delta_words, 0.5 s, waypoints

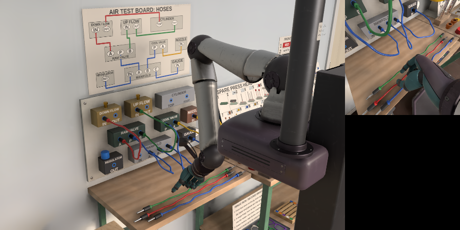R 14 686 1094, -63 78 -1, 28 24 93, 10, tips 15 29 124, 15 65 126, 7 44 74, -10 40 66, -22 39 60. Base. Camera 1604, 0 35 94, 100 0 0

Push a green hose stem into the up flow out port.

R left 62 down 16 near 40 tipaway 8 ccw 33 tipleft 1 close 1t500499500i500500500m500500500r500500500l500500500 B500500500
